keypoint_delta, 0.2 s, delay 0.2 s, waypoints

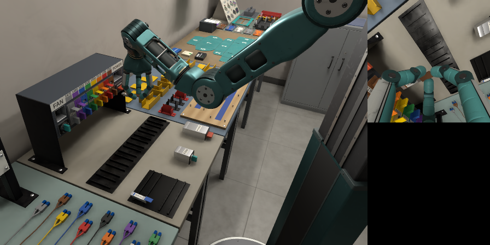R -125 493 851, 0 100 -1, 10 -1 -99, 12, tips 0 -14 152, 11 6 152, -14 8 152. Base. Camera 684, 4 58 82, 100 -7 0

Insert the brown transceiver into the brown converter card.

R474488535503500490500500514t500505498i498498499m504495497 B500500500
